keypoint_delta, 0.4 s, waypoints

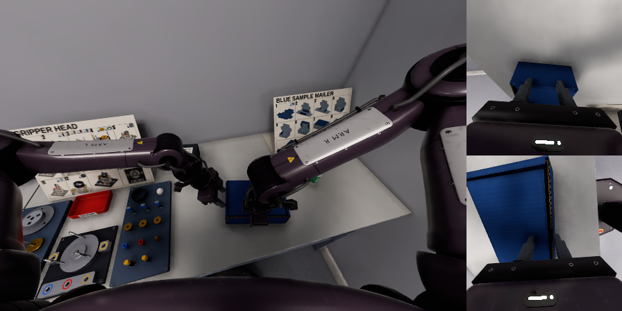R 73 545 210, 0 98 19, 1 19 -98, 40. L -40 541 265, 43 90 1, -2 0 100, 50. Base. Head 0 49. Camera 624, 0 75 66, 100 0 0

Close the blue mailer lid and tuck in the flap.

R500506498501499511501502481 L501506499496501505496501496 B500500500 E500500
